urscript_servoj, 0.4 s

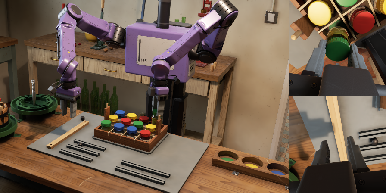R joints 124 30 34 90 106 68 19, 554 -226 115, 0 0 -100, 5 100 0, 35. L joints 144 20 34 128 -40 -51 31, 375 117 132, 0 0 -100, -74 -68 0, 43. Torso joints 744. Base. Camera 1813 606 789, -87 -34 -36, -38 92 6
servoj([2.1674, 0.5196, 0.5991, 1.5684, 1.8561, 1.1926, 0.3299]) # right
rq_move(160) # right
servoj([2.5196, 0.3459, 0.5999, 2.2273, -0.7055, -0.8836, 0.5487]) # left
rq_move(139) # left
set_torso([0.744])
set_base([0.000, 0.000, 0.0000])

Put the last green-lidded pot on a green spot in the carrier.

servoj([2.0434, 0.5017, 0.5962, 1.5360, 1.8316, 1.0832, 0.3894]) # right
servoj([2.5181, 0.3444, 0.5986, 2.2281, -0.7091, -0.8797, 0.5495]) # left
rq_move(166) # left
set_base([0.000, 0.000, 0.0001])
